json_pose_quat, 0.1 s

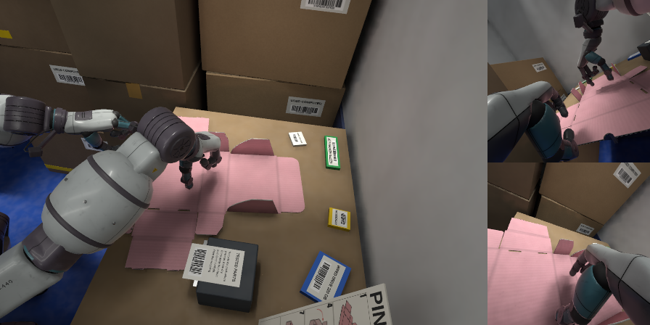R 823 -11 794, -3 -1 -100, 72 69 -3, 50, tips 21 10 153, 21 106 154, 9 54 93. L 628 119 790, 51 6 -86, -85 -11 -52, 16, tips 24 -33 133, 26 -83 136, 9 -54 93. Base. Camera 808 -544 1415, 16 66 -74, 98 -18 5
{"right": {"position": [0.823, -0.011, 0.794], "rotation": [0.011, -0.394, -0.919, 0.011], "gripper": 0.050, "thumb": [0.021, 0.010, 0.153], "index": [0.021, 0.106, 0.154], "middle": [0.009, 0.054, 0.093]}, "left": {"position": [0.628, 0.119, 0.790], "rotation": [0.199, -0.725, 0.635, -0.179], "gripper": 0.016, "thumb": [0.024, -0.033, 0.133], "index": [0.026, -0.083, 0.136], "middle": [0.009, -0.054, 0.093]}, "base": [0.000, 0.000, 0.000]}

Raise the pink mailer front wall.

{"right": {"position": [0.823, -0.010, 0.787], "rotation": [0.010, -0.395, -0.919, 0.010], "thumb": [0.021, 0.009, 0.153], "index": [0.021, 0.106, 0.155]}, "left": {"position": [0.624, 0.118, 0.785], "rotation": [0.215, -0.725, 0.626, -0.190], "middle": [0.009, -0.054, 0.094]}}
